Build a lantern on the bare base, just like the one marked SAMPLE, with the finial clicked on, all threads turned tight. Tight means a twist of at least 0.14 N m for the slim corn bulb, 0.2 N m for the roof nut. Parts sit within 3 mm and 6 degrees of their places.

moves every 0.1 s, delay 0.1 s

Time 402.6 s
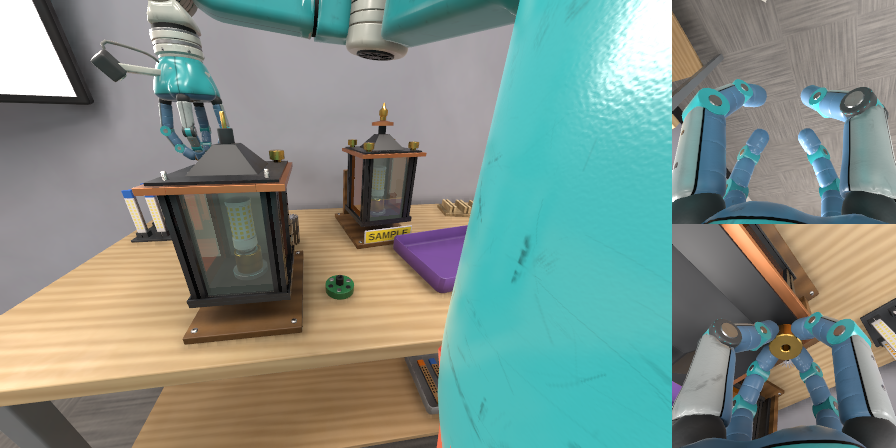C524 R445511348501600500494500600018t500485622i517500622m500516622r486500622e517464354 L414493187500600499559500419041t500527624i527500623m500472623r473500623e413448115 E443524

R497498500500550501500
R498498500500550501500t500521487i472499482m499471481r528499480e501497500
R498498500500544501500t500510495i486500493m499486493r514500493
R498498501500535501500t500499500i500500501m500500501r500500501
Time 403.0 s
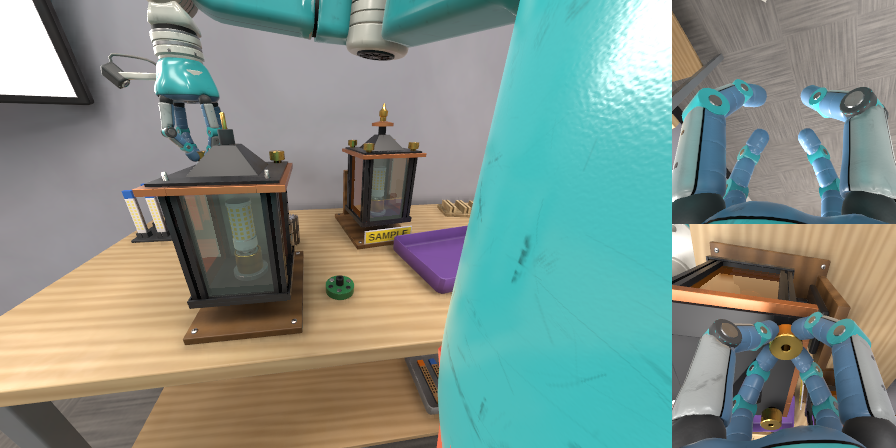C524 R445512348500600500567500574019t500485623i517500622m500517623r485500623e517464354 L414494187500600499559500419041t500527624i527500623m500472623r473500623e413449115 E443524

R498498501500523500500t500498500i502500500m500501500r499500500
Rt500497500i503500500m500502500r498500500
Rt500497500i504500499m500503499r498500499
R500498500501500501500t500492500i507500500m500507499r492500499
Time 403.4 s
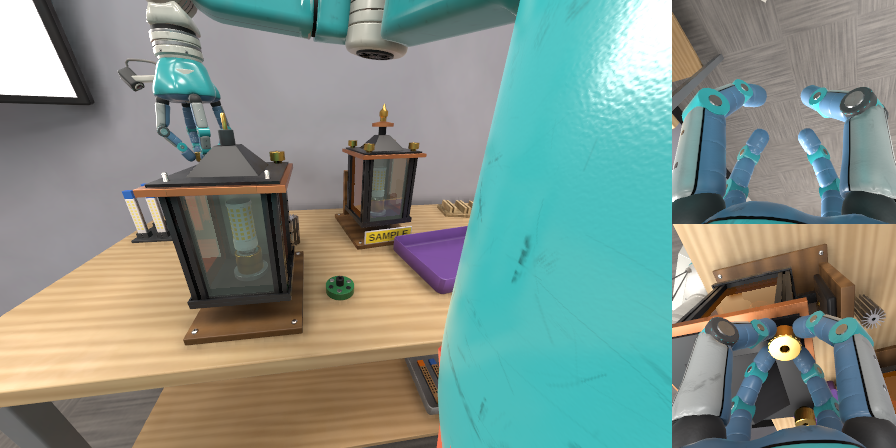C524 R445512348500600500576500564026t500481623i521500622m500520623r481500623e517464354 L414494187500600499559499419041t500527624i527500623m500472623r473500623e413449115 E443524

Rm500508500r491500499
R501498500500500500500m500505500
Rt500497500r496500500
Rr499500500
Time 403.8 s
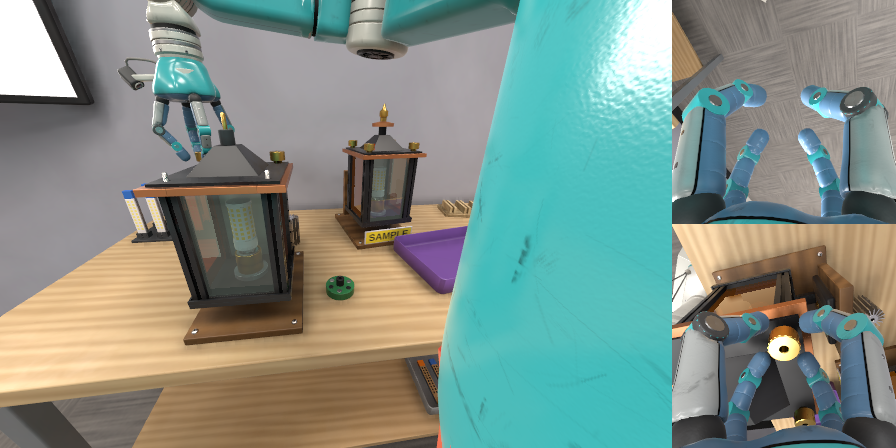C524 R445512348500600500577500564038t500474623i525500623m500526623r473500623e517464354 L414494187500600499559500419041t500527624i527500623m500472623r473500623e413449115 E443524

R501499499500491500500
R501499499500478500500
R500499499500465500500
R500498500500456500500e501500500
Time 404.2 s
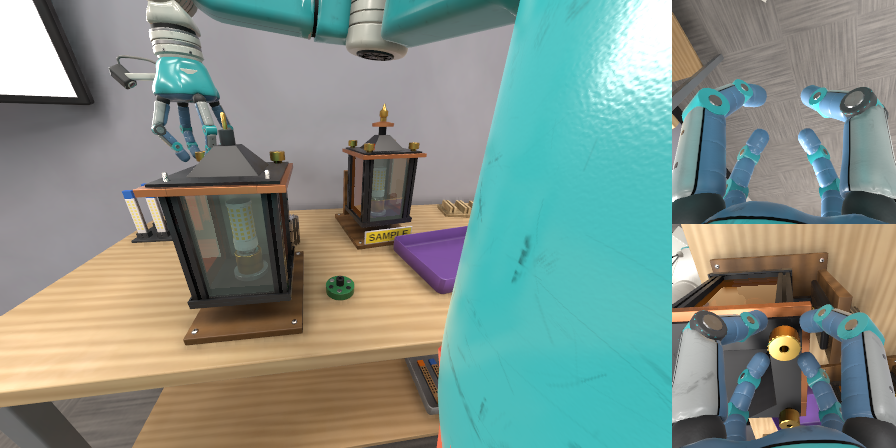C524 R445512348500600500553500585039t500474623i526500623m500526623r473500623e517464354 L414494187500600499559500419041t500527624i527500623m500472623r473500623e413449115 E443524

R501497500500451500500
R501497500500450500500
R501498499500450500500
R500498499500450500500e501500500
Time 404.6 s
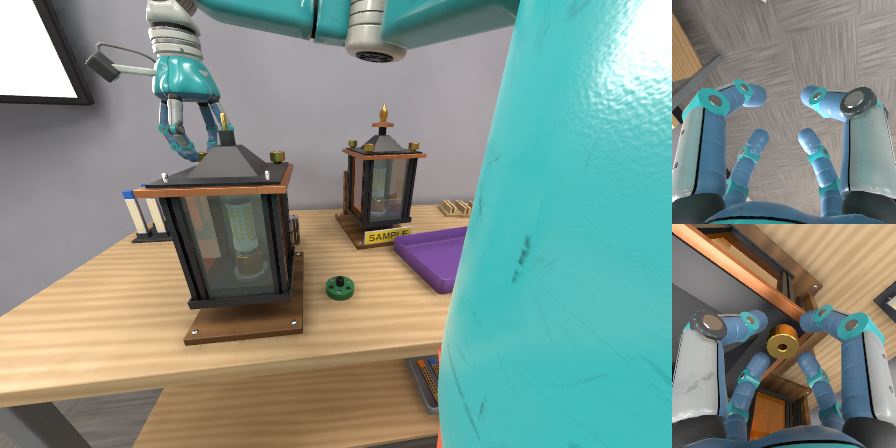C524 R445511348500600500481500598039t500474623i526500623m500526623r473500623e517465354 L414494187500600499559500419041t500527624i527500623m500472623r473500623e413449115 E443524

R500499500501450500500
R501499500501450500500
R501499499500450500500
R500498499500451500500
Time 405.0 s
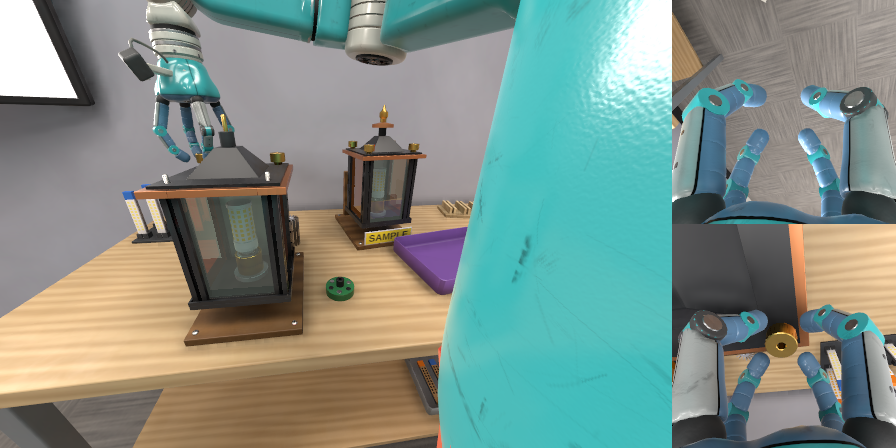C524 R445512348500600500418500557039t500474623i526500623m500526623r473500623e517466354 L414495187500600499559499419041t500527624i527500623m500472623r473500623e413449115 E443524

R500498499500450500500e500499500 Le501500500
R501499500500450500500
R501498500500450500500
R501498500500450500500
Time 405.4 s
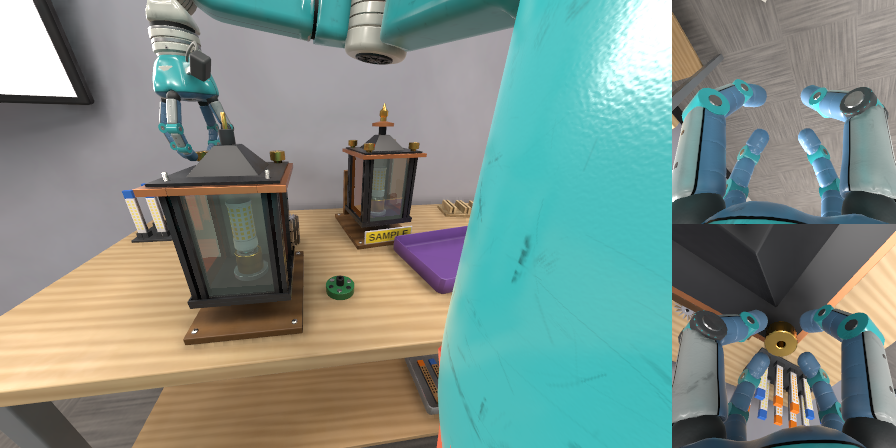C524 R445511348500600500401500485039t500474623i526500623m500526623r473500623e517466354 L414494187500600499559500419041t500527624i527500623m500472623r473500623e413448115 E443524

R501499499501450500500
R501499499501451500500e500499500
R500499500500450500500
R500498500500449500500
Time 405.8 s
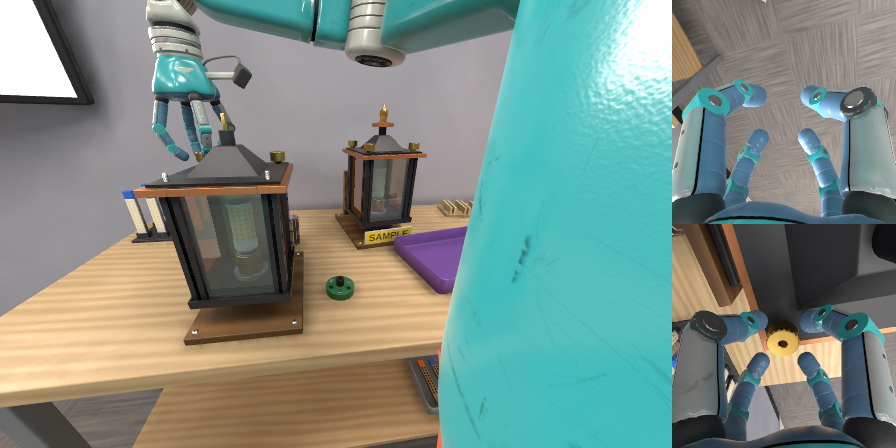C524 R445511348500600500439500421039t500474623i526500623m500526623r473500623e517466354 L414494187500600499559500419041t500527624i527500623m500472623r473500623e413448115 E443524

R501499499500450500500
R501499499501450500500t500501500m500499500
R501499500501450500500t500504500i496500500m500496500r504500500e501500500
R501499500500451500500
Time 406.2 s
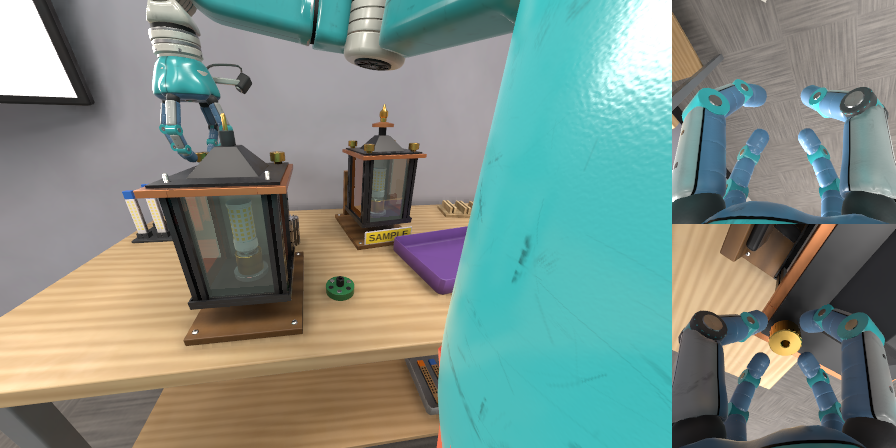C524 R445511348500600500521500402035t500476623i524500623m500524623r475500623e517467354 L414494187500600499559499419041t500527624i527500623m500472623r473500623e413448115 E443524

R500499500500450500500t500504500m500496500
R500500499500450500500t500504500i496500500m500496500r504500500
R501500499500456500500t500504500i496500500m500496500r504500500e501499500
R501499500500465500500t500504500m500496500r504500500
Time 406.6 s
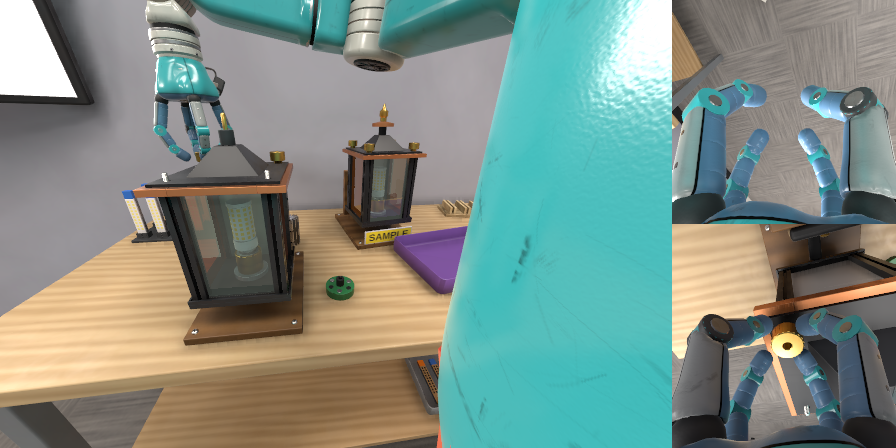C524 R445512348500600500575499434027t500480623i521500623m500520623r478500623e517467354 L414494187500600499559500419041t500527624i527500623m500472623r473500623e413448115 E443524

R501498500501487500500t500504500i496500500m500496500r504500500
R500499500500513500500t500504500i501500500m500501500r504500500
R500499500500533500500t500504500i501500500m500501500r504500500
R501499499500545500500t500499500r504500500
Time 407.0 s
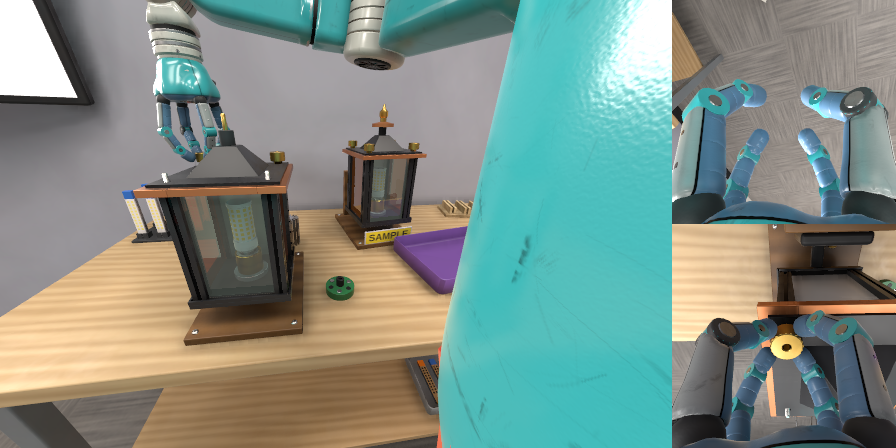C524 R445512348500600500560500420023t500484623i521500623m500520623r483500623e517467354 L414494187500600499559499419041t500527624i527500623m500472623r473500623e413448115 E443524

R501499499500549500500r504500500
R501499499500550500500r505500500e502498500
R501499499500550500500t500503499i496500499m500496499r503500499
R501498500500550500500t500514494i483500492m500483492r515500491
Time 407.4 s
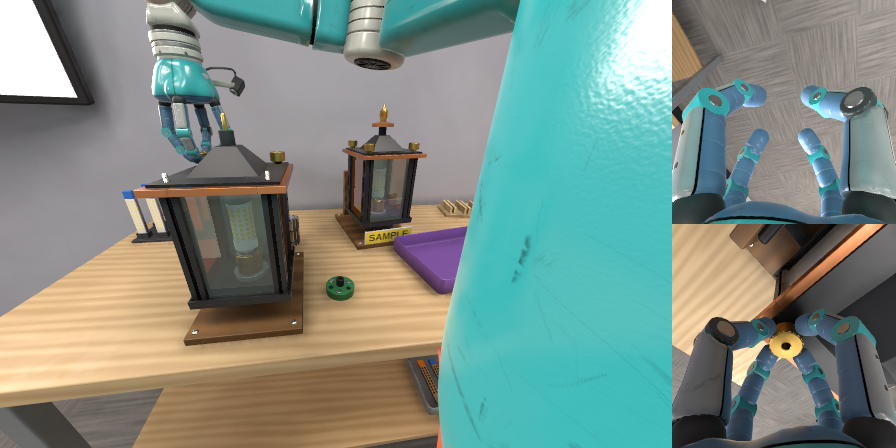C524 R445512348500600500498500400025t500482623i521500623m500520623r485500624e517467354 L414494187500600499559500419041t500527624i527500623m500472623r473500623e413448115 E443524

R501499500500550500500t500520489i474500485m500475485r524500484
R501498499500551500500t500518490i476500487m500479488r523500485
R501498499500550500500t500519489i474500485m500478487r524500484e502497500
R501498498500550501500t500521487i472500482m500476485r526500481
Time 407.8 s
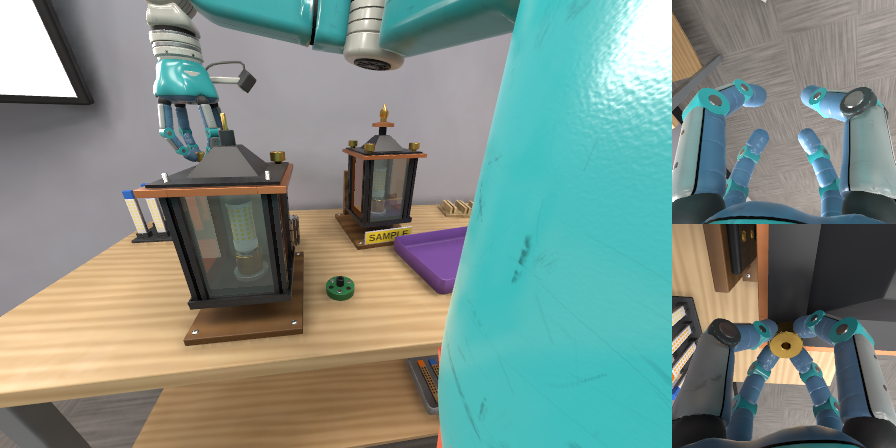C524 R445512348500600500423500436018t500484623i519500622m500515621r487500622e517467354 L414494187500600499559499419041t500527624i527500623m500472623r473500623e413448115 E443524

R501498498500550501500t500523485i469500479m500473482r529500478
R501498497499550500500t500524485
R500497497499550500500r529499478
R500497497500550501500i469499479r529499478e500496500 Le500501500
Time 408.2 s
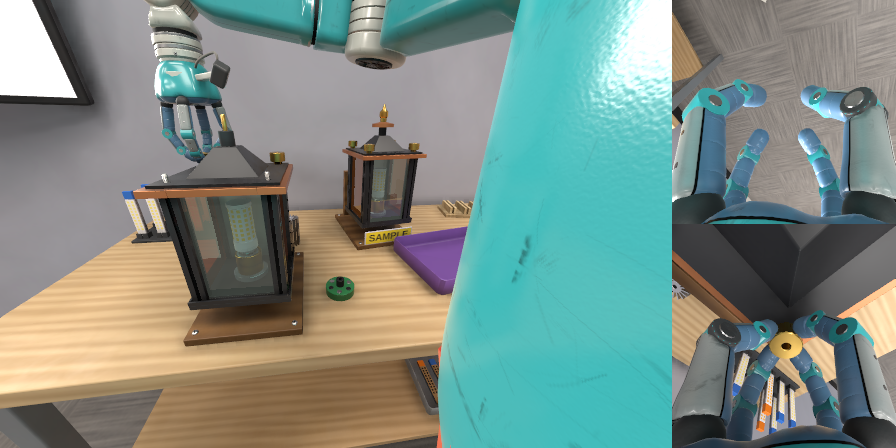C524 R445512348501600500400501508018t500484623i519500622m500515621r487500622e517467354 L414494187500600499559499419041t500527624i527500623m500472623r473500623e413448115 E443524

R499497496500550501500
R499497496500549501500
R498497496500550501500
R498497497500550501500
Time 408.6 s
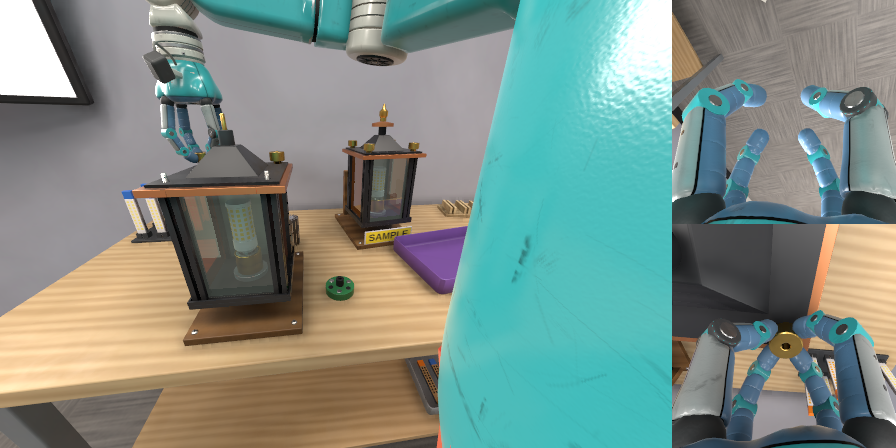C524 R446512348501600500434500575018t500484623i519500622m500515621r487500622e517466354 L414494187500600499559500419041t500527624i527500623m500472623r473500623e413448115 E443524

R497497497500550501500e498497499
R497497497500549501500
R496497498500550501500i469499479r529499478
R496497498500550501500i469499480r529499478
